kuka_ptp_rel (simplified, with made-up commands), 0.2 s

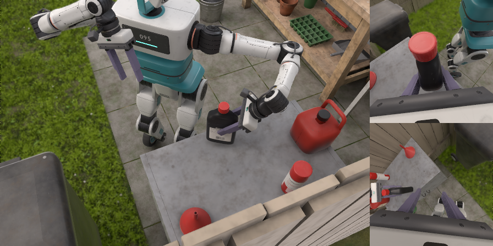R joints 112 12 -61 96 -74 99 97, 365 59 329, 18 34 -92, -5 -94 -35, 70. L joints 109 106 -98 108 -54 92 -74, 306 394 124, 9 -61 -79, -99 -16 1, 55. Torso joints 370. Camera 948 532 1121, -50 -23 -83, -39 92 -2

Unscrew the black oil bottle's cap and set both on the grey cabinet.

R: PTP_REL {A1 2.44, A2 -4.18, A3 -2.86, A4 -4.95, A5 1.23, A6 1.89, A7 6.52}
L: PTP_REL {A1 -0.76, A2 -1.23, A3 1.82, A4 7.82, A5 -0.12, A6 -6.03, A7 9.01}
L: GRIP(44.8)
